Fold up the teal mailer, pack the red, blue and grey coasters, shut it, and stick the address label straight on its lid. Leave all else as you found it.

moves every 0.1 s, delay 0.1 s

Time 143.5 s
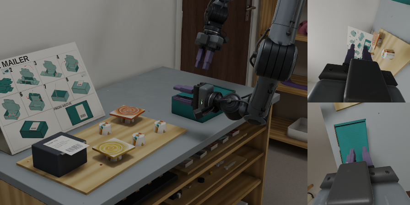C522 R544643692472591468424499565024e631557733 L515645630420500560500600500026e572590540

B500518500
B499528500
B499537501
B499544501
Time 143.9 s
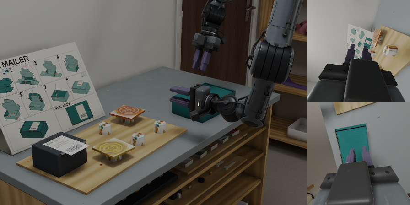C522 R538643685472591468424499565024e624557724 L510645623420500560500600500026e565590531

B499551501
B499557500
B499562500
B498565501
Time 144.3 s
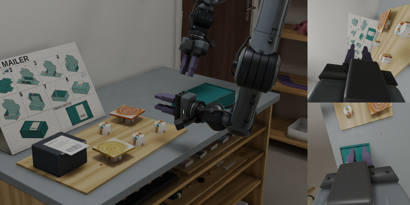C522 R526643669472591468424499564024e612557710 L497645607420500560500600500026e554590517

B498567501
B499568501
B499567501
B498564501
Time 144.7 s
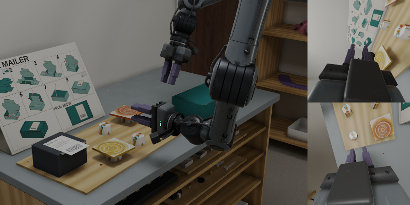C522 R504643642472591468423499564024e589557681 L476645581420500560500600500026e531590487

B498561501
B499557501
B499551500
B499543500
